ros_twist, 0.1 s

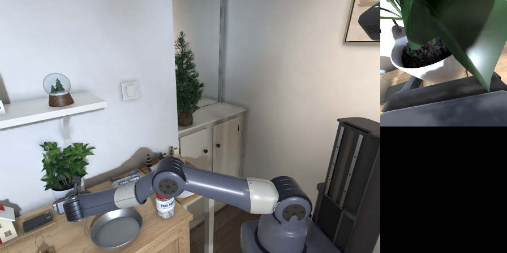R 805 -326 48, 40 -81 -42, -90 -43 -1, 102. Base. Camera 442 483 648, -16 -92 -37, -98 18 -2

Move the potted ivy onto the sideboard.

twist: {linear: {x: -0.048, y: 0.067, z: 0.012}, angular: {x: 0.00, y: 0.00, z: 0.00}}
gripper: {position: 0.092}
cmd_vel: {linear: {x: 0.000, y: 0.000}, angular: {z: 0.00}}
